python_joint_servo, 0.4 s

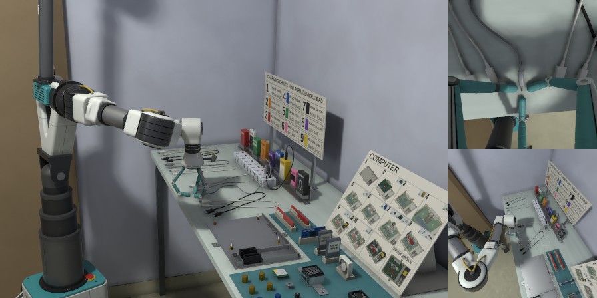R joints 94 83 -110 136 75 -76 -160, 404 -363 -21, 0 0 -100, -82 -57 0, 20, tips 0 -17 167, 14 8 167, -14 8 167. Torso joints 290. Base. Camera -619 -1906 796, 57 76 -31, 80 -60 1
arm.servo_j([1.641, 1.447, -1.911, 2.366, 1.302, -1.328, -2.796])
arm.gripper.move(0.020)
arm.move_thumb(0.000, -0.017, 0.167)
arm.move_index(0.014, 0.008, 0.167)
arm.move_middle(-0.014, 0.008, 0.167)
torso.move(0.290)
base.move(0.000, 0.000, 0.000)

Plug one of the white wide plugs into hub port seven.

arm.servo_j([1.651, 1.452, -1.902, 2.371, 1.317, -1.341, -2.800])
arm.gripper.move(0.023)
arm.move_thumb(0.000, -0.019, 0.168)
arm.move_index(0.015, 0.009, 0.168)
arm.move_middle(-0.015, 0.008, 0.167)
